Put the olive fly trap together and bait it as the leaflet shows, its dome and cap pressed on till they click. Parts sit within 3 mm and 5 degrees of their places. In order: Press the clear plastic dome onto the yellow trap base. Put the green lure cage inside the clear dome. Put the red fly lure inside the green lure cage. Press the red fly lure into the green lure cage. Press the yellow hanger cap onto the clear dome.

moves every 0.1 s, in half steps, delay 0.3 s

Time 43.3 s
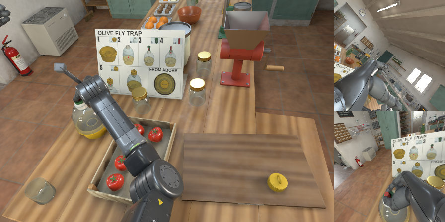C549 R410620386426567511519505598006t516530624i516555626m507545562r489543556l478542551e486614296 L389543369595493469473532409096t515512623i521394624m504394625r487393622l472396602e334615312

R503500497t501500500i500499500
Rt500499500i500501500
Rt500499500i500501500
Rt500498500i500502500
Rt500498500i500503500
Rt500492500i499514499m500499504r500498504l501498502
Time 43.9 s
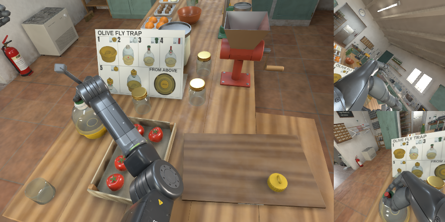C549 R410620386426567511519505598008t516527624i516556626m507545562r489543556l478542551e486614296 L389543369595493469473532409096t515512623i521394624m504394625r487393622l472396602e334615312

Rt499488500i498523498r500499503l500499503
Rt499484500i498529497m500499508r500498507l501498506
Rt499483500i499523498m500499507l500500504
Rt500483500i500514501m500500506r500500504l500500502
Rt500490500i500505502m500500504r500500502l500500502
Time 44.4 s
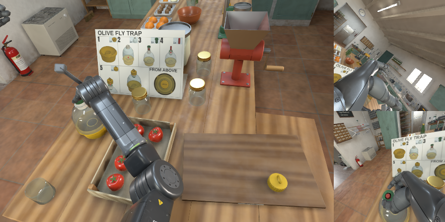C549 R410620386426567511519505598036t515512624i514583624m507543569r490541561l478540556e486614295 L389543369595493469473532409096t515512623i521394624m504394625r487393622l472396602e334615312

Rt500497500i500500502r500500502
Rt500499500i500500501
R513484494t500498500i500504500r500500501l501500501
R532470490
R561464478500502500500
